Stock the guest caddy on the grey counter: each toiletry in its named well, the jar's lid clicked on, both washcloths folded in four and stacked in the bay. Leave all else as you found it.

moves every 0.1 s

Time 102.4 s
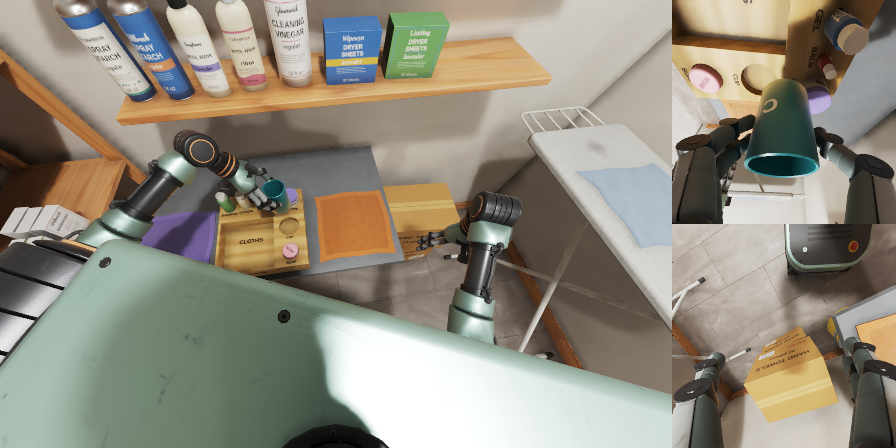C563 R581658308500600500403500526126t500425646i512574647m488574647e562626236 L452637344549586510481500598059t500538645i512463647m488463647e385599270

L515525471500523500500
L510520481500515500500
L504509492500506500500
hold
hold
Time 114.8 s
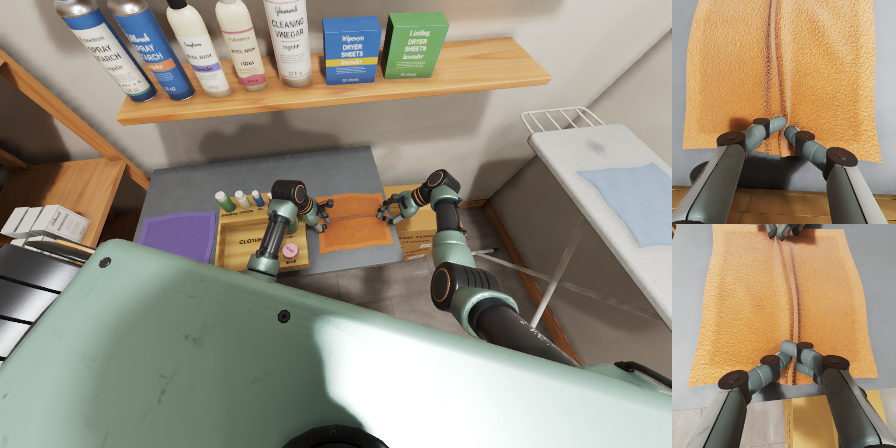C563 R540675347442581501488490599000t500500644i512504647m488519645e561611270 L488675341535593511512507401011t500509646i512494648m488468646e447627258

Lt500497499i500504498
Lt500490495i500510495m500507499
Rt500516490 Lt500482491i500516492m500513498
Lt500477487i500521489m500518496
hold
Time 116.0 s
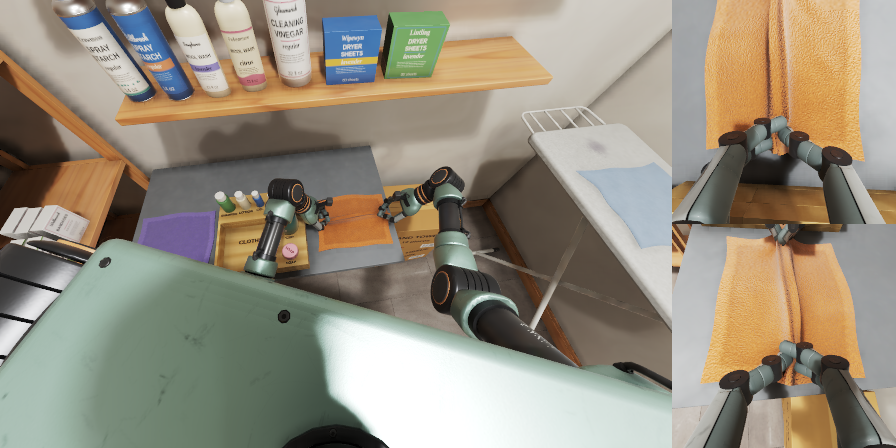C563 R540669346438579502488488599000t500501644i512503646m488518645e561612267 L488669340538591514512511401000t500502644i512495648m488482644e446627255

R499454498504499507500 L500453498509501494500m500506498
R500454500504499506500 L500454501508501496500
R499458505504500504500 L500458505507500498500
R497471522503501499500 L499471522504499502500
R495485537503501495500 L497486536501498506500
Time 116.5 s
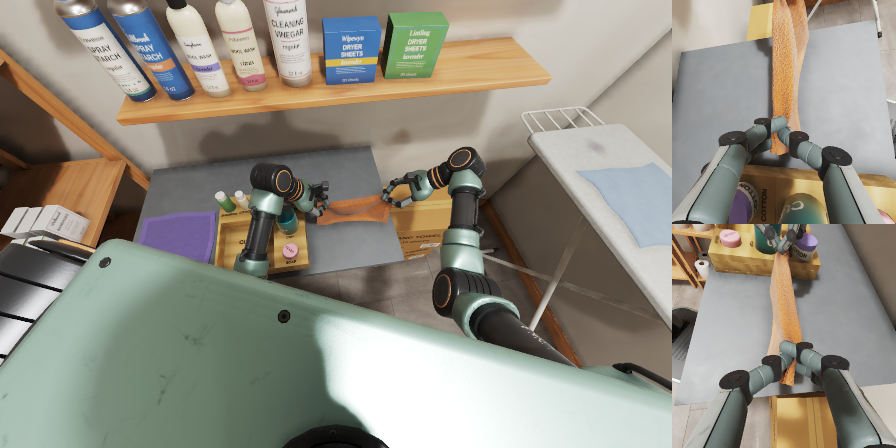C563 R539647351433574507488480597000t500501644i512503646m488518645e562611269 L488647344542587526512523403000t500502644i512495648m488482644e444627258

R495493540502501493500 L496494539500498507500
R496497531501501494500t500517490 L497497531500498507500
R498497516502501496500 L498497516
hold
Ri500483491 L500498498
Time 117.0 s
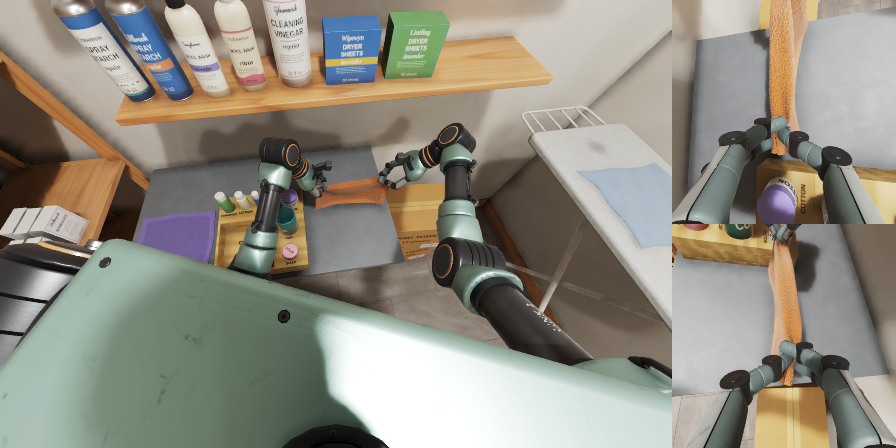C563 R538646363440579510488479597000t500501644i512503646m488518646e560602278 L486646357534590527512524404000t500502644i512495648m488482644e448624270

R500498498500500500500m500487495
hold
R500500500
hold
hold
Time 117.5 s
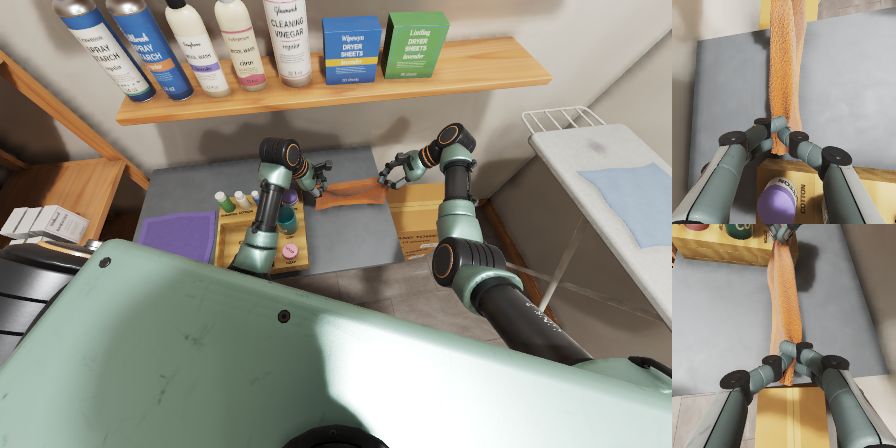C563 R538646363440579510488479597000t500501644i512503646m488518645e560602279 L487646357534590527512524404000t500502644i512495648m488482644e448624270

hold
hold
hold
hold
hold
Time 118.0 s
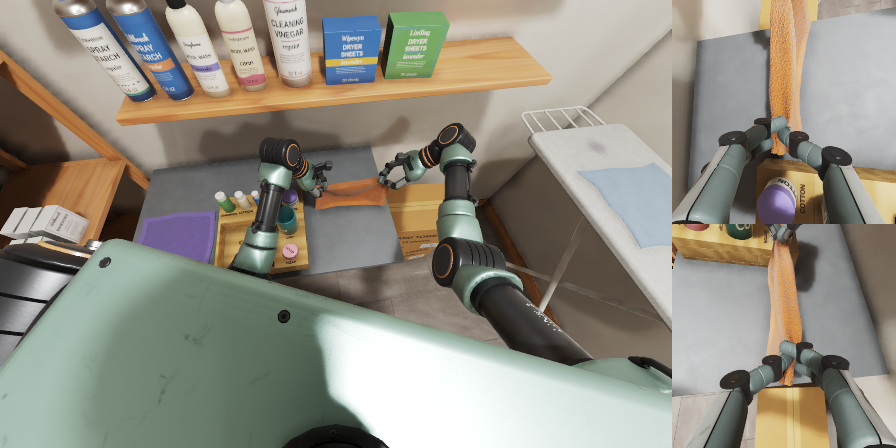C563 R538646364440579510488479597000t500501644i512503646m488518645e560602279 L487646357534590527512524404000t500502644i512495648m488482644e448624271

hold
hold
hold
R501504494502499504500 L500504494499500500500
R502510488505498508500 L501509489498500500500
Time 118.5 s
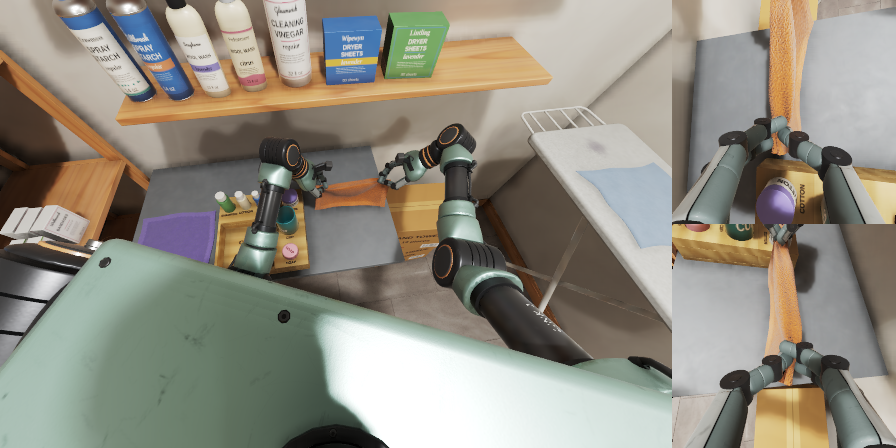C563 R537646363439579510488478597000t500501644i512503646m488518645e561603278 L487646357534590527512524404000t500502644i512495648m488482644e448625270

R503516482506497510500 L502514484497500500500
R504518479506497510500 L503516481497500500500
R503520477503498507500 L503519478498500498500
R502519478501500503500 L502519478499501495500
R502519478 L501519477500501492500
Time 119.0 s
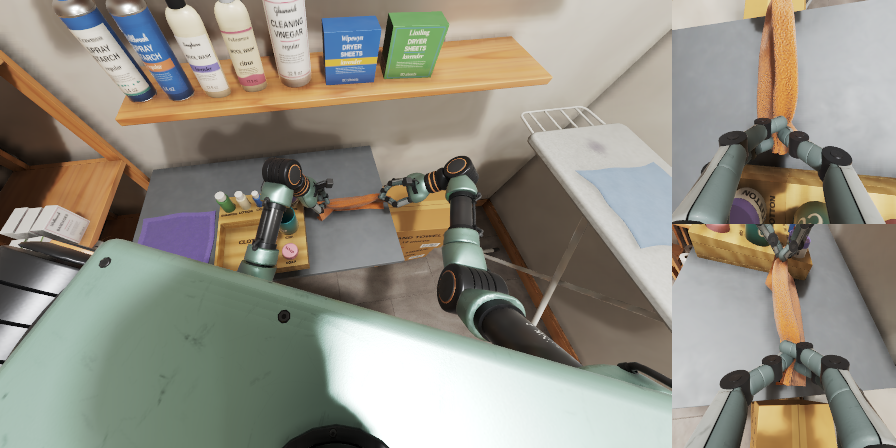C563 R539656353428568513488469594000t500501644i512503646m488518645e564612267 L488656347537590522512519403000t500502644i512495648m488482644e447626260

R502518477501500500500 L500519477501502491500
R502517476502500499500 L501518477502502494500
R502517475504501497500 L503517476502501497500
R503515474507502495500 L504515474503500499500
R503514473509503493500 L503515473505500500500
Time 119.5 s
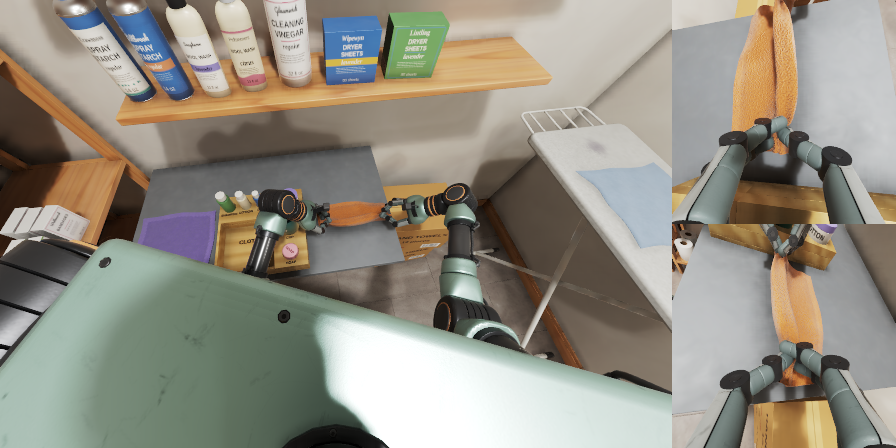C563 R540665342430569517488465593000t500502644i512503646m488518645e562621252 L489665336546586524512520403000t500502644i512496648m488482644e444627243

R503512473509503493500 L502513474505501498500
R503512473509503494500 L501513474504501495500
R503512475508503495500 L500513475504502492500
R503511477507503496500 L499512477503503491500
R501506485505502497500 L499506486502502494500
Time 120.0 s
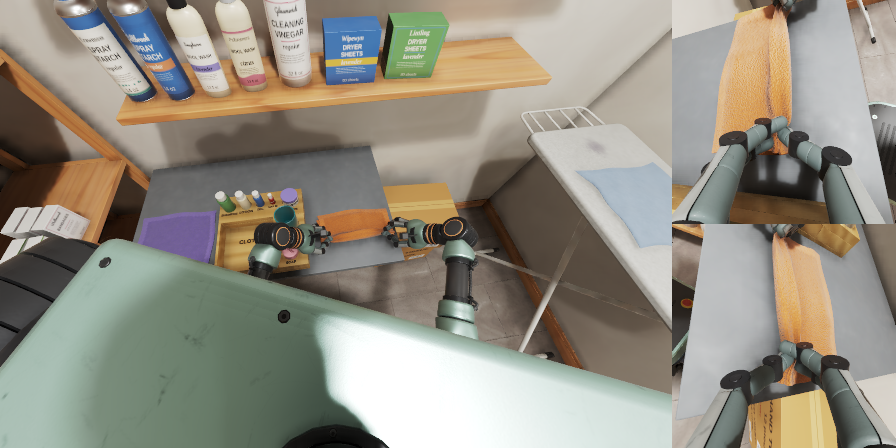C563 R543673327440572534489451586000t500502643i512503646m488518646e558626231 L491673321555578529512528405000t500501644i512496648m488482644e439623227

R500501495
L500500500500500499500
L500500500
hold
hold
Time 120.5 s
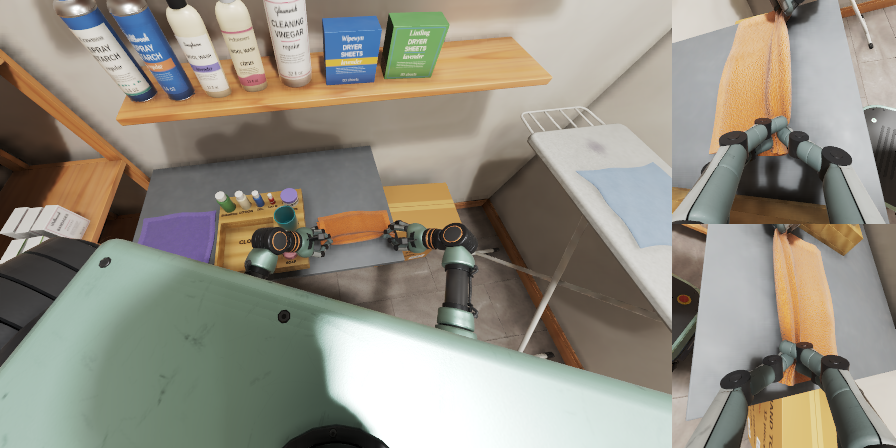C563 R543674326441572535489449585000t500502643i512503646m488518646e557627229 L491674320557577530512528405000t500501644i512496648m488482644e438623226

Rt500515490 Lt500482490i500520490
R501499498t500504495i500494495m500493497 L500499498t500494495i500509494m500501500
Rt500482501i500513500m500504500 L500499498t500516501i500488499m500492502
R502498497500501500500t500469502i500520500m500513501 L500498498t500530502i500479499m500486503
R509494489499506500500t500470503i500526502m500515502 L500497496t500531502i500471500m500486502
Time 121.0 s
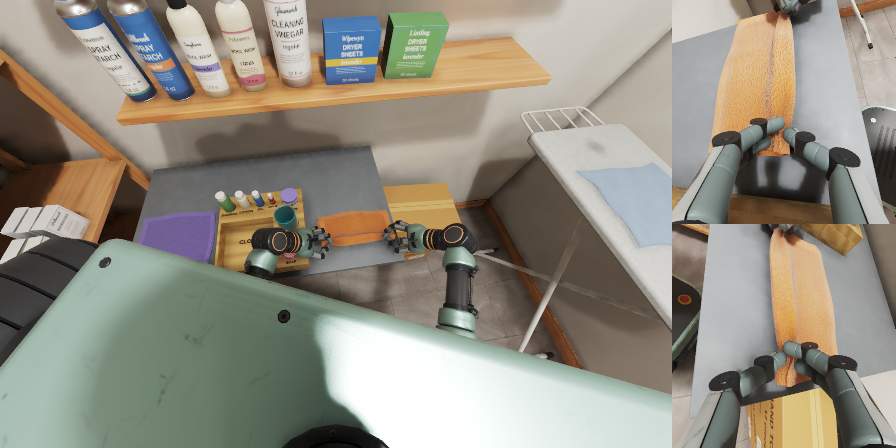C563 R543673326441572536490449586011t500488644i512511646m488521646e558627228 L491673320557577530512528405015t500514645i512488646m488476646e438623226

R518490480498513499500t500478501i500520501m500511501 L500497494t500522501
R530490478497522498500t500491500 L500496492t500510500
R539491482496528498500m500501500 L500494490501500500500t500503500i500495500
R542493487495530499500 L500493489502500500500
R543495490494532499500 L500492487502500500500
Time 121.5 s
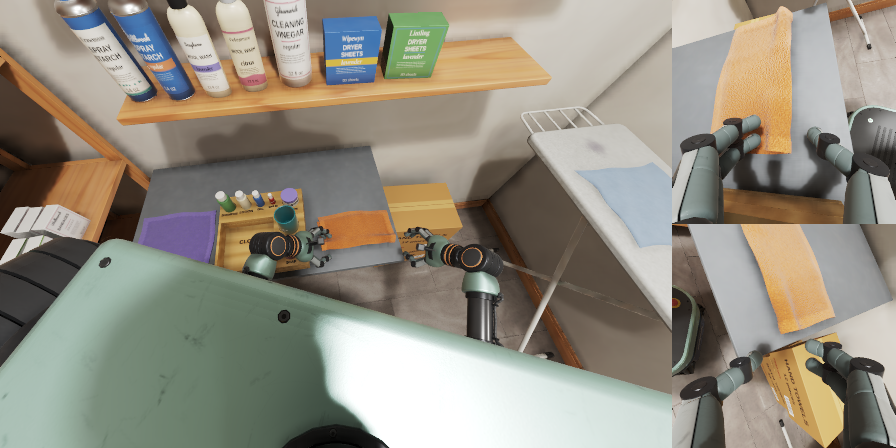C563 R561669318461577551524455586047t500468645i512531647m488532647e565626211 L491671316557577531512529405051t500534646i512467647m488467647e439621221

R544496492493532499500 L498490486503501499500
R543495492494531500500 L497489485505501498500
R545495491494531501500 L496488486506501498500
R546495490493531502500 L495488486506501498500
R547494490493530503500 L495489487507501498500
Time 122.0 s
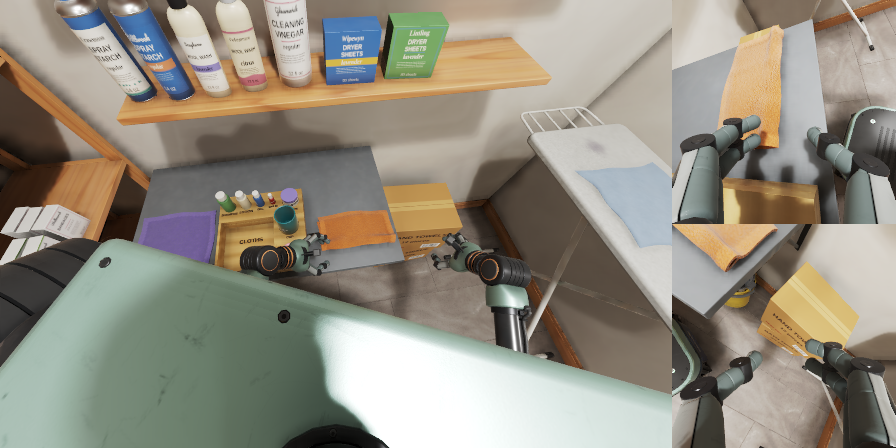C563 R586667313492584554570466563047t500468645i512531647m488531647e578622203 L489665309559572536511537408051t500534645i512467647m488466647e437615211

R548494490493531504500 L495489487507501498500
R548494490494531505500 L495489487507500498500
R548494489494531506500 L495489487507499498500
R549494489495531506500 L494489487507499498500
R547494489497531506500 L495489488506500498500
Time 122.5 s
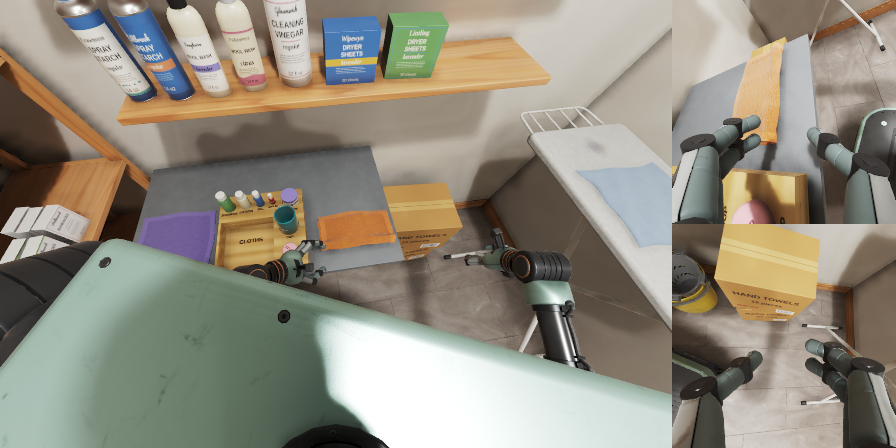C563 R613664308512590543596479518047t500468645i512531647m488531647e598614204 L486659302561565545513549414051t500534645i512467647m488466647e433607199

R548493489498532506500 L495490489506500498500
R547493490498532506500 L495491490505499498500
R545494491499532506500 L496493492504499499500
R544494491501532506500 L496493493503499499500
R535495492501525505500 L497494495502499499500
